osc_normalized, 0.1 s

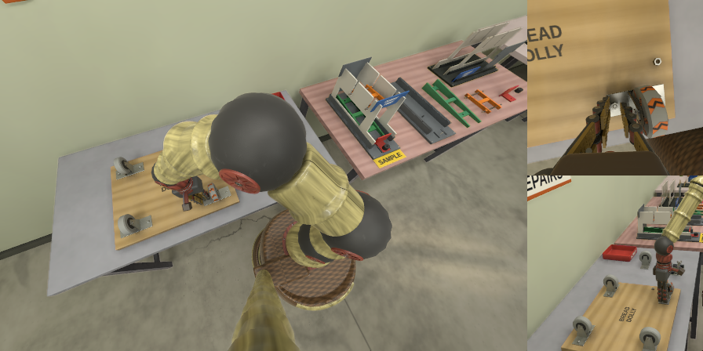R 338 357 60, 2 -7 -100, -2 -100 7, 20. Camera 33 178 800, 41 -13 -91, -29 -96 0

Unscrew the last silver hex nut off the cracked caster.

[0.003, 0.001, -0.002, 0.010, -0.029, -0.349, 0.69]
